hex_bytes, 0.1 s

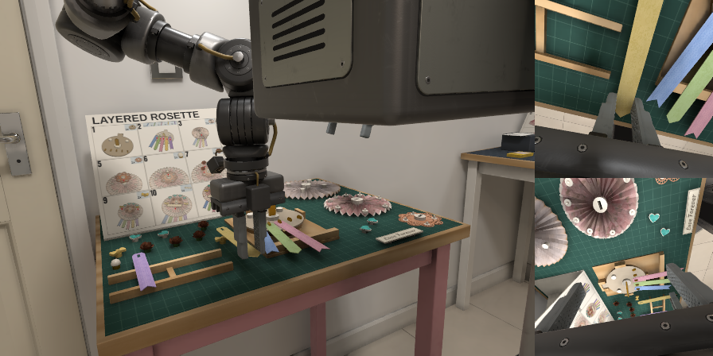R 182 76 786, -28 95 -14, 45 0 -89, 110. L -38 237 518, 0 100 -1, 87 1 50, 21. Base. Camera 279, -1 22 97, 100 5 0

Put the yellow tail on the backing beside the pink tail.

8008008008008008000037E996E7E98067FF7DCE67800800800
